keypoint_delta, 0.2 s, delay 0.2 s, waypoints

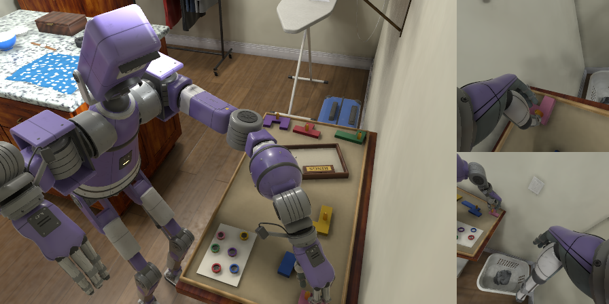R -297 556 339, 0 100 0, 81 0 -59, 96, tips 15 -12 123, 21 106 124, 4 106 125, -13 107 122. L 150 794 388, 0 100 0, -50 0 86, 24, tips 15 -27 124, 23 -66 125, 7 -66 125, -10 -40 66. Base. Camera 854, -3 67 74, 100 5 0

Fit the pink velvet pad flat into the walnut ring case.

R500500500 L500518500497500504503500496t500500501i500500500m500500500r500500500 B500500500
